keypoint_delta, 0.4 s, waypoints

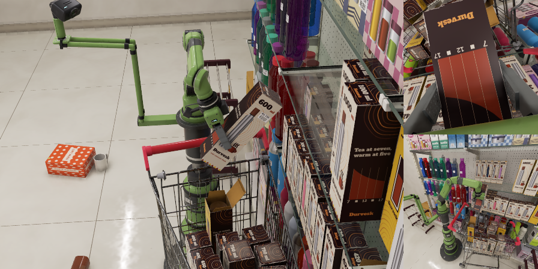R 39 927 1320, 35 94 1, -5 1 100, 76. Camera 1523, -2 57 82, 100 4 0

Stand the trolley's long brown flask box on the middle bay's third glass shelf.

R505446514555471509556470497
